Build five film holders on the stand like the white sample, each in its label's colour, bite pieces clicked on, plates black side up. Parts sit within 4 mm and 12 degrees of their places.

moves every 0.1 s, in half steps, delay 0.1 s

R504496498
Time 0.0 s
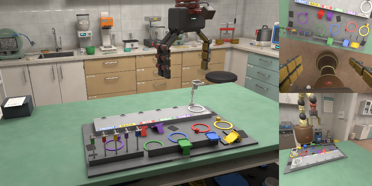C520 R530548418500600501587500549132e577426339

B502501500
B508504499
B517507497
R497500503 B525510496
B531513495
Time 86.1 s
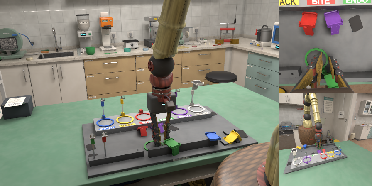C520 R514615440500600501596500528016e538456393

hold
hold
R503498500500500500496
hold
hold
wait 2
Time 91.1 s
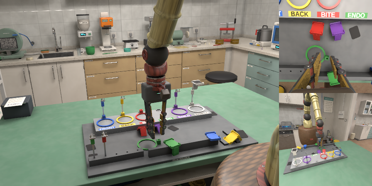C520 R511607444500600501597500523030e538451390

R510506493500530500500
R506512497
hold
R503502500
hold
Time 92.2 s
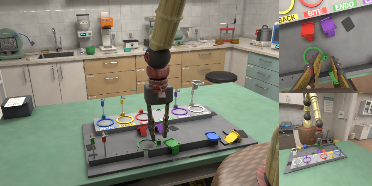C520 R512609443500600501599500510030e538453391

R503518500501500501480
R501510499
R503504497
hold
hold
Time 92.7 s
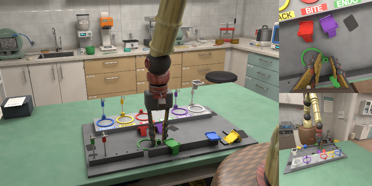C520 R512614443500600501599500510020e537456393

hold
hold
hold
R503498500500500500495
hold
hold
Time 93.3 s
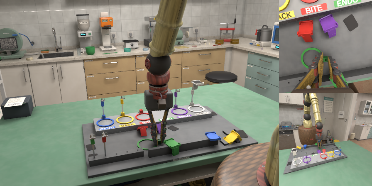C520 R512614443500600501599500511013e537456393

hold
hold
hold
R503480503500498500500
R503462511500492500500
R504448534500472500500
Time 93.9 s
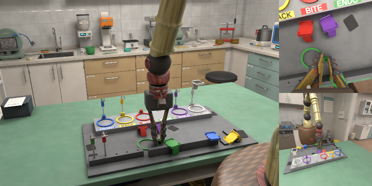C520 R512612444500600501599500512013e538454392

R508448556500452500500
R511456573499440501500
R510468577500438500500
R510478577500438500500
R508482576501436499500
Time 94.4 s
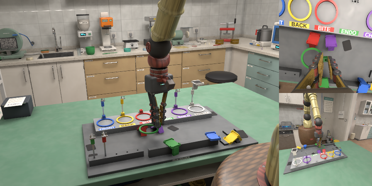C520 R514602459499600501585500553013e541454397

R510484575500436500500
R508486576501436501500
R507490575501438501500
R508494576503438500500
R510498575503436500500
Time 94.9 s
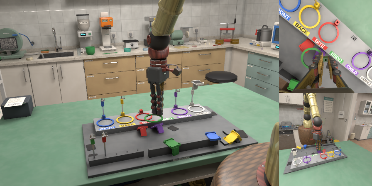C520 R515599479499600500545500590013e542461406

R510500575501436501500
R510504575501436501500
R507508575501438501500
R507516566503444500500
R506524555503452500500
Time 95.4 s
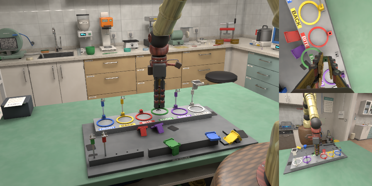C520 R517601498499600500491500600013e543472417

R504524531503470500500
R502520510
hold
R500500494
hold
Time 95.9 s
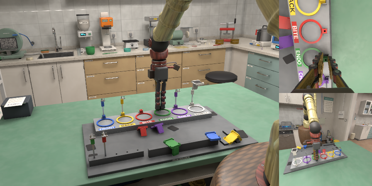C520 R518606504499600501473499596013e543477420

hold
hold
hold
hold
hold
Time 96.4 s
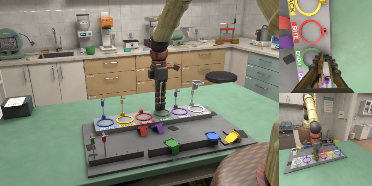C520 R517606504499600501474499596013e543477420

hold
R500496497
R498496496
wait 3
R501498499
R501502499
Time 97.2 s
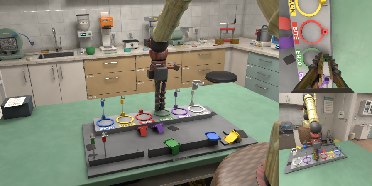C520 R517606504499600501474499596013e543477420

hold
R501500499
R501500499
hold
R501502499
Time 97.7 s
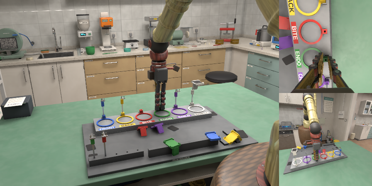C520 R517608504499600501474499596013e543478420

R500502500
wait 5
R500498497500500500510
R500498497500500500507
hold
hold
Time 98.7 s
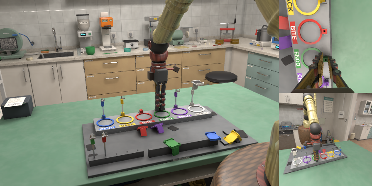C520 R517608505499600501474499596014e542479421

hold
hold
R501486499500500500524
R500474497
R492458485
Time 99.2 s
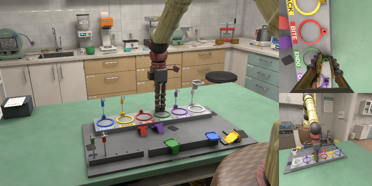C520 R517607505499600501474499596020e543478420

R480448460
R467442436501500501500
R457444417
R451450405
R448456403500500500500
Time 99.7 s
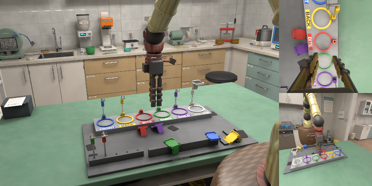C520 R510595491499600502474498596044e541466411

R447460404500500500500
R447462404500500500500
R448464403500500500500
R448464400
R448468400
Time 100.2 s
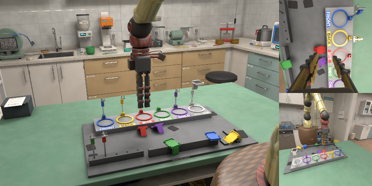C520 R497586467499600504474496596044e536451394

R448468403500500500500
R448472403
R450474401
R448478400499500501500
R447478401500500503500
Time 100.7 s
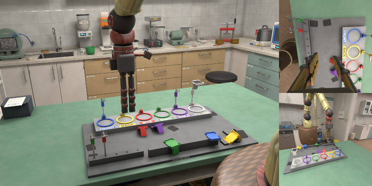C520 R482579439499600505474495596044e532441375

R447482401
R447488401
R452502411500500500500
R462516429
R477524457
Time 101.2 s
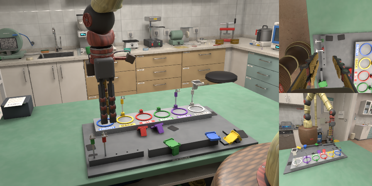C520 R470578418499600506474494596044e529437364

R492522482
R500514497
hold
hold
hold
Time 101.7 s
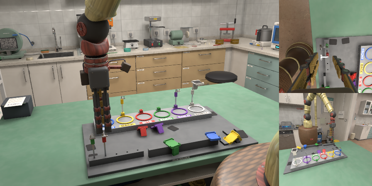C520 R467583414498600505474494596044e526439364

hold
hold
R503498500
hold
hold
hold
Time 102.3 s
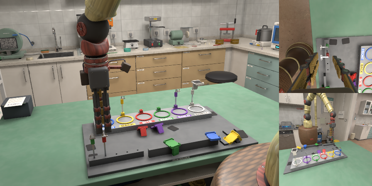C520 R467583414498600505474494596044e526439364

hold
R504496498
R506496500
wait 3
R503506500
R503516500
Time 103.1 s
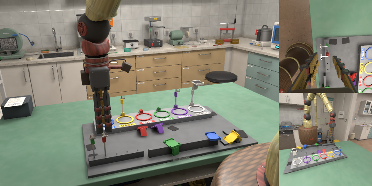C520 R468583414498600505474494596044e526439364

R503526500
R503528500
R503524500
R503516500501500501477
R503506500
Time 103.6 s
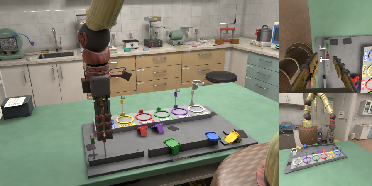C520 R468589415498600505474495596044e523442366

R503502500
hold
hold
hold
hold
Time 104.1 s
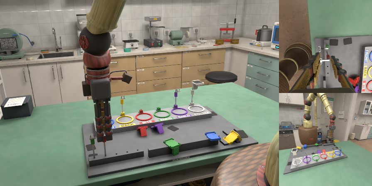C520 R467591415498600506474494596027e523443367

hold
R503496497500500500492
hold
hold
hold
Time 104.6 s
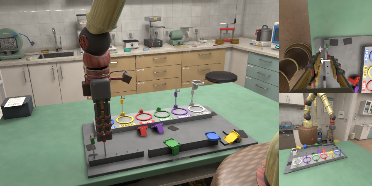C520 R467591415498600506474494596027e523443367

hold
hold
R504474498
R504452498
R503438500
R504444504
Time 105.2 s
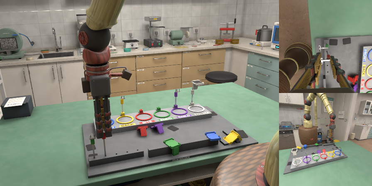C520 R468585415498600506474494596026e526439364

R515452533
R526458568
R537464595
R542472605
R545480607
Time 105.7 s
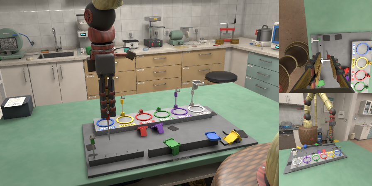C520 R473575429498600505474495596026e531438369

R545482607
R543486606
R543486606
R545490607
R543494609
